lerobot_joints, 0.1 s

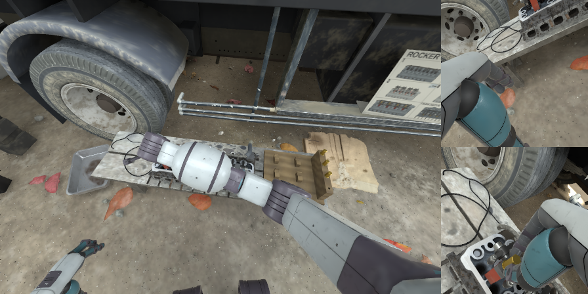R joints 72 5 -63 92 4 -80 52, 693 220 523, 0 0 -100, 97 23 0, 4, tips 22 42 153, 24 76 155, 9 56 87. L joints -28 31 25 135 30 -37 10, 282 423 493, 0 0 -100, -100 0 0, 119, tips 21 13 152, 30 -130 154, 6 -130 154. Torso joints 254. Base. Head -6 55. Camera 257 -7 1190, 57 -6 -82, -10 -100 0
{"right_j1.pos": 72.1, "right_j2.pos": 4.6, "right_j3.pos": -63.3, "right_j4.pos": 91.8, "right_j5.pos": 3.8, "right_j6.pos": -80.1, "right_j7.pos": 52.3, "right_grip.pos": 3, "right_thumb_x.pos": 22.1, "right_thumb_y.pos": 42.0, "right_thumb_z.pos": 152.8, "right_index_x.pos": 23.8, "right_index_y.pos": 76.2, "right_index_z.pos": 154.8, "right_middle_x.pos": 8.8, "right_middle_y.pos": 56.1, "right_middle_z.pos": 87.1, "left_j1.pos": -28.3, "left_j2.pos": 30.7, "left_j3.pos": 24.6, "left_j4.pos": 134.7, "left_j5.pos": 30.2, "left_j6.pos": -37.2, "left_j7.pos": 10.0, "left_grip.pos": 100, "left_thumb_x.pos": 21.4, "left_thumb_y.pos": 13.5, "left_thumb_z.pos": 151.9, "left_index_x.pos": 30.0, "left_index_y.pos": -129.6, "left_index_z.pos": 153.6, "left_middle_x.pos": 5.8, "left_middle_y.pos": -130.1, "left_middle_z.pos": 154.5, "t1.pos": 253.9, "forward.pos": 0.0, "left.pos": 0.0, "turn_left.pos": 0.0, "pan.pos": -5.7, "tilt.pos": 55.3}

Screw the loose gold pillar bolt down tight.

{"right_j1.pos": 72.1, "right_j2.pos": 4.6, "right_j3.pos": -63.3, "right_j4.pos": 91.8, "right_j5.pos": 3.8, "right_j6.pos": -80.1, "right_j7.pos": 52.3, "right_grip.pos": 6, "right_thumb_x.pos": 17.1, "right_thumb_y.pos": 40.0, "right_thumb_z.pos": 152.8, "right_index_x.pos": 27.8, "right_index_y.pos": 77.2, "right_index_z.pos": 153.9, "right_middle_x.pos": 8.8, "right_middle_y.pos": 56.1, "right_middle_z.pos": 87.1, "left_j1.pos": -28.3, "left_j2.pos": 30.7, "left_j3.pos": 24.7, "left_j4.pos": 134.8, "left_j5.pos": 30.2, "left_j6.pos": -37.2, "left_j7.pos": 10.0, "left_grip.pos": 100, "left_thumb_x.pos": 21.4, "left_thumb_y.pos": 13.5, "left_thumb_z.pos": 151.9, "left_index_x.pos": 30.0, "left_index_y.pos": -129.6, "left_index_z.pos": 153.6, "left_middle_x.pos": 5.8, "left_middle_y.pos": -130.1, "left_middle_z.pos": 154.5, "t1.pos": 253.8, "forward.pos": 0.0, "left.pos": -0.1, "turn_left.pos": 0.0, "pan.pos": -5.7, "tilt.pos": 55.3}
